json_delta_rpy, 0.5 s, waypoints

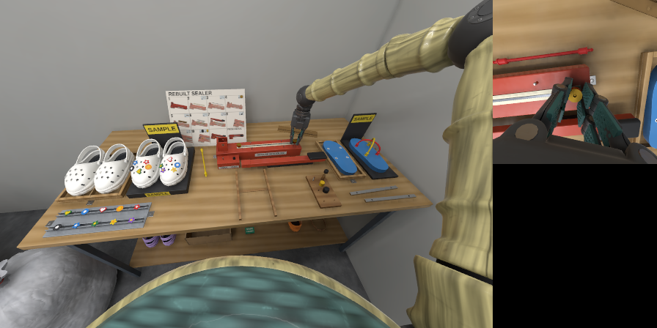R 856 -201 83, 0 0 -100, -23 -97 0, 20. Base. Camera 131 5 609, 70 5 -71, 7 -100 0

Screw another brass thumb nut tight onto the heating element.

{"arm": {"position": {"x": 0.0, "y": 0.5, "z": -0.3}, "rotation": {"roll": 0.1, "pitch": 0.0, "yaw": 2.9}, "grip": 0.27}}
